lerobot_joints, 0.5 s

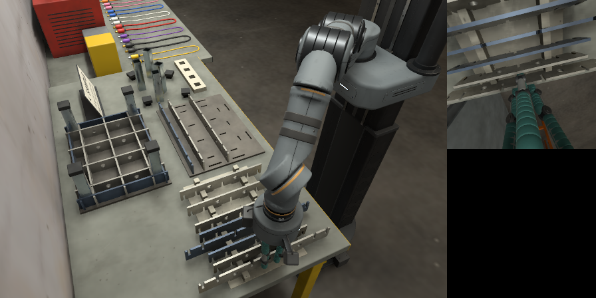R joints -30 -11 66 72 -13 49 89, 542 378 43, 0 0 -100, -87 -50 0, 24. Torso joints 878. Base. Camera 806 684 783, -30 -65 -70, -91 42 0
{"j1.pos": -30.2, "j2.pos": -10.6, "j3.pos": 66.2, "j4.pos": 72.2, "j5.pos": -12.9, "j6.pos": 48.5, "j7.pos": 88.5, "grip.pos": 19, "t1.pos": 877.7, "forward.pos": 0.0, "left.pos": 0.0, "turn_left.pos": 0.0}

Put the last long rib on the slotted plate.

{"j1.pos": -30.2, "j2.pos": -10.7, "j3.pos": 66.3, "j4.pos": 72.6, "j5.pos": -12.7, "j6.pos": 47.6, "j7.pos": 88.9, "grip.pos": 0, "t1.pos": 877.7, "forward.pos": 0.0, "left.pos": 0.0, "turn_left.pos": 0.0}
